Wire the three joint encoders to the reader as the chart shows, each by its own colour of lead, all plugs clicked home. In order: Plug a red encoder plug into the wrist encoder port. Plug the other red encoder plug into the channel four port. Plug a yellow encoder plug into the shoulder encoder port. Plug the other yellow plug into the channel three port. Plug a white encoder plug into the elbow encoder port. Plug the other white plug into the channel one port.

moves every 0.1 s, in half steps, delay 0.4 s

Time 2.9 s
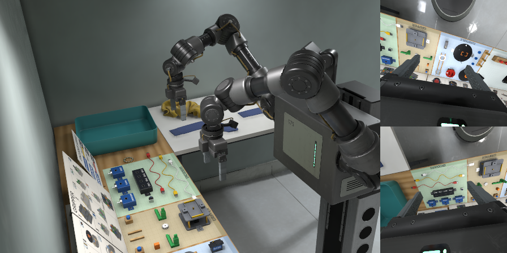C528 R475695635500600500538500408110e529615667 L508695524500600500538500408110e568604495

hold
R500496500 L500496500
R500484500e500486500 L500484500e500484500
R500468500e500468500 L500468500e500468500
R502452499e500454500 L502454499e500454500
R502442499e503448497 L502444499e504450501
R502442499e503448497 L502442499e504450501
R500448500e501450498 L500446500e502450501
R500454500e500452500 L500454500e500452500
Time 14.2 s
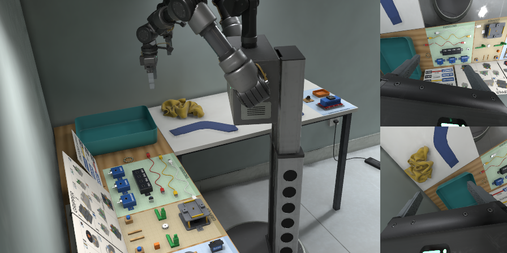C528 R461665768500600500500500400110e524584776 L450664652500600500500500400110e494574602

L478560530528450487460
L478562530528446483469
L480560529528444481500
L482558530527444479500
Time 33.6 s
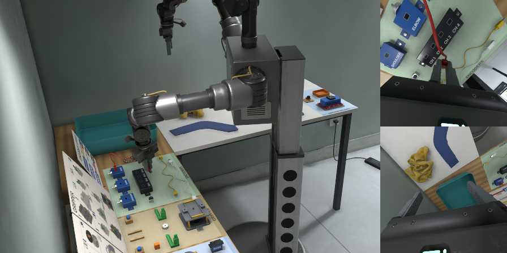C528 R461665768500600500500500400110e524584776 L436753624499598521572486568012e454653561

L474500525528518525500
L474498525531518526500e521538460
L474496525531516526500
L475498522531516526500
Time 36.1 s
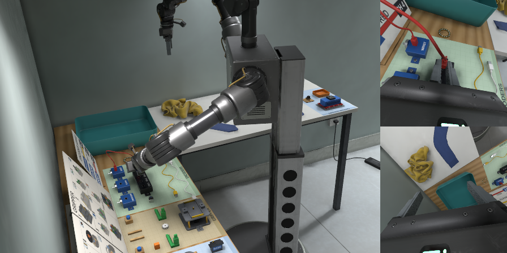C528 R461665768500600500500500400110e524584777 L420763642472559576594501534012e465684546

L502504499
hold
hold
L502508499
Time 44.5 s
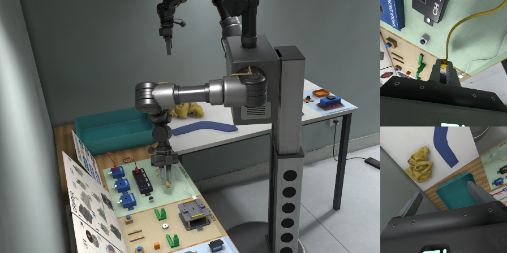C528 R461665768500600500500500400110e524584776 L456760602500592460581523554015e451653588

L462480493516474533500
L462484493516474533500
L462490493516476533500
L464496492516476531500
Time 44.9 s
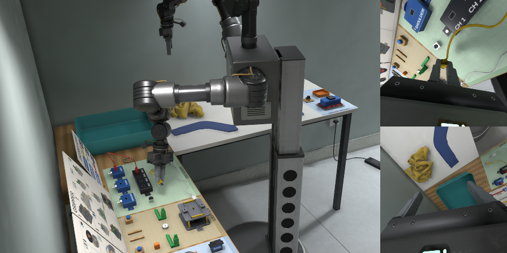C528 R461665768500600500500500400110e524584776 L449755601487594469565531569015e451648579

L464498492516474531500
L464500492516474531500
L464500492516474533500
L466500491516474533500
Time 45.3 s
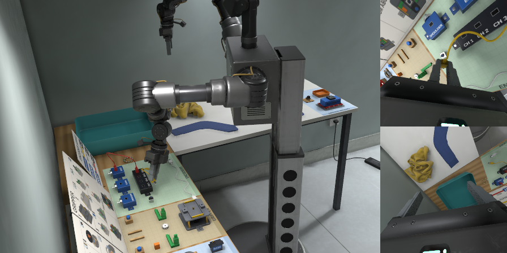C528 R461665768500600500500500400110e524584776 L442752599472593476545535582015e452646573

L466498491516474533500
L464498492516474533500
L464498492516476533500
L466500491516474533500e497522518
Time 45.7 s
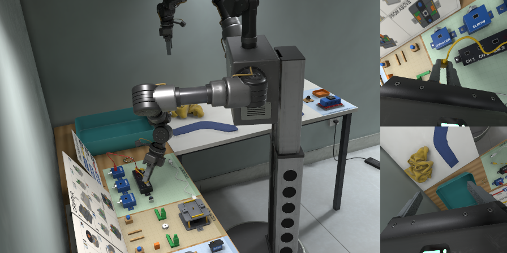C528 R461665768500600500500500400110e524584776 L435752598457588479523533592015e452648571

L465500490516474533500
L465498490516474531500
L467498489516476531500
L468500491514476531500
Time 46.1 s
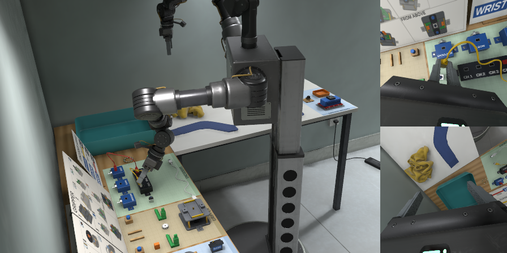C528 R461665768500600500500500400110e524584776 L428752596443580480501525597015e452652571

L468506491513478528500
L472516490511482522500
L474526489507488517500
L478538490
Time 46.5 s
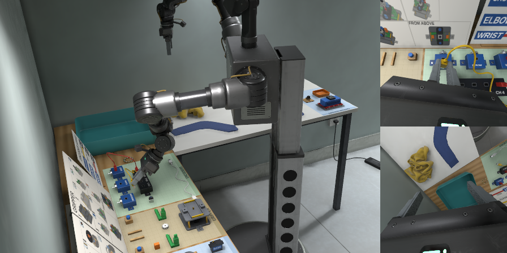C528 R461665768500600500500500400110e524584777 L422752595431569477480513597015e452657574

L481544493501498504500
L488530495
L495514497
hold
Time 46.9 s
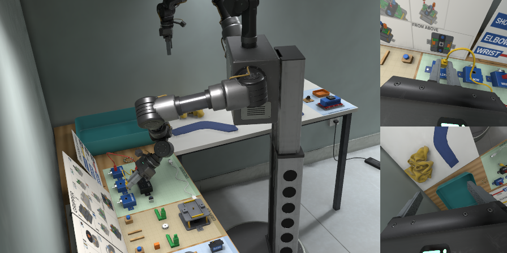C528 R461665768500600500500500400110e524584776 L416754593424560473467501594015e452664577

hold
hold
hold
hold
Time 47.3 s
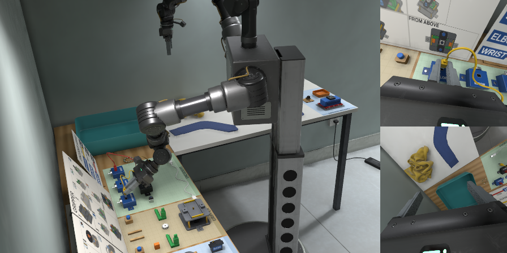C528 R461665768500600500500500400110e524584776 L414760592424558472466500594015e453668577

hold
L502506499500498500500e505518490
L502512499e506524486
L502516499e506524486
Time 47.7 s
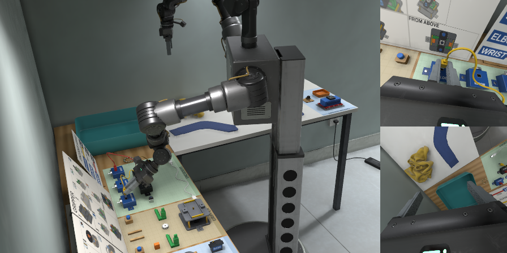C528 R461665768500600500500500400110e524584776 L414760592424559473466500594015e453668576

L500512500e507518488
L500510500e506516486
L500508500e506516486
L500508500e506516486
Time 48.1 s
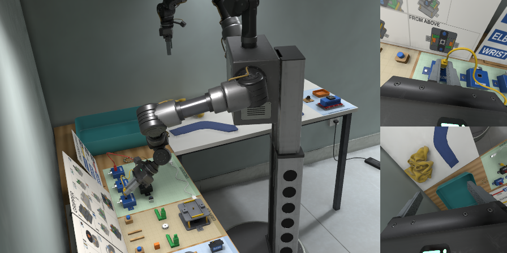C528 R461665768500600500500500400110e524584776 L414761592424559472465501594015e454670575

L500508500e507514488
hold
hold
hold
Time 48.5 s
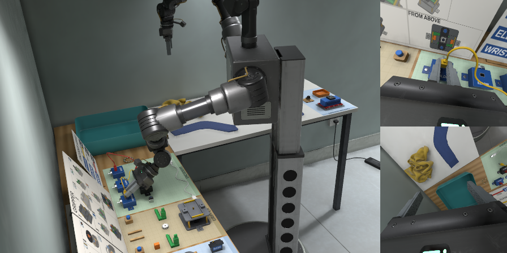C528 R461665768500600500500500400110e524584776 L414763592424558472465501594015e455674573

hold
L500510500502500499500
L500516500501500498500e505510490
L499522498e506514486
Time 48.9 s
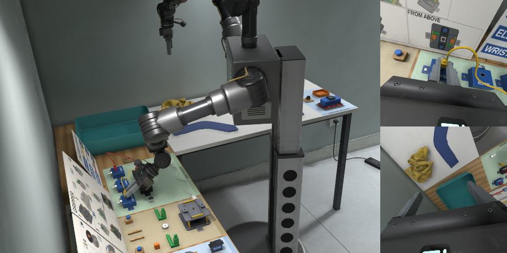C528 R462665768500600500500500400110e524584776 L414764592424558472466500594015e455675571

L499522498501500498500e506514486
L498526499503500495500e507512488
L498526499e505510488
L498522499
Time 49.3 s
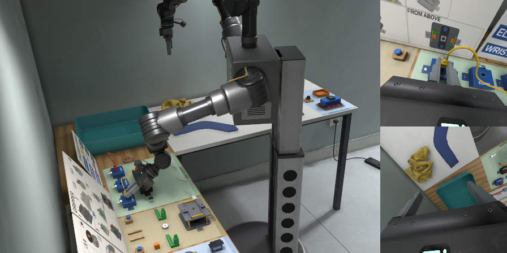C528 R462665768500600500500500400110e524584776 L414765592424558472465500594015e456676570

hold
hold
hold
hold
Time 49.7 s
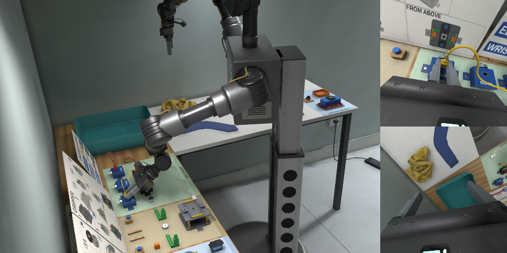C528 R462665768500600500500500400110e524584777 L414766592424558472465500594015e457678568

L499514498501500496500
L502504499501500498500
L502500499
L500498500500500500500
